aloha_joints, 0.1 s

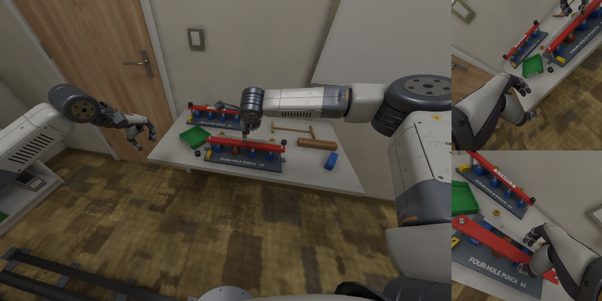R joints 105 37 -109 99 63 -75 89, 625 -176 116, 0 0 -100, 93 -36 0, 46, tips 15 16 124, 24 77 125, 6 77 126, -10 40 66, -21 39 59. L joints 73 51 -58 102 74 -74 14, 590 203 157, 1 0 -100, -84 54 -1, 41, tips 15 -19 124, 24 -75 125, 7 -75 126, -10 -40 66, -21 -39 60. Torso joints 556. Base. Head -9 44. Camera 130 -12 517, 72 -12 -69, -16 -99 0
[1.275, 0.891, -1.020, 1.785, 1.292, -1.286, 0.244, 0.43, 0.015, -0.019, 0.124, 0.024, -0.075, 0.125, 0.007, -0.075, 0.126, -0.010, -0.040, 0.066, -0.021, -0.039, 0.060, 1.835, 0.642, -1.901, 1.731, 1.092, -1.311, 1.559, 0.48, 0.015, 0.016, 0.124, 0.024, 0.077, 0.125, 0.006, 0.077, 0.126, -0.010, 0.040, 0.066, -0.021, 0.039, 0.059, 0.556, 0.000, 0.000, 0.000, -0.160, 0.761]

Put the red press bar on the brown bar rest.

[1.275, 0.892, -1.019, 1.787, 1.292, -1.287, 0.245, 0.43, 0.015, -0.019, 0.124, 0.024, -0.074, 0.125, 0.007, -0.075, 0.125, -0.010, -0.040, 0.066, -0.021, -0.039, 0.060, 1.839, 0.692, -1.901, 1.757, 1.091, -1.333, 1.569, 0.47, 0.015, 0.016, 0.124, 0.024, 0.077, 0.125, 0.006, 0.077, 0.126, -0.010, 0.040, 0.066, -0.021, 0.039, 0.059, 0.557, -0.003, -0.006, 0.038, -0.160, 0.761]
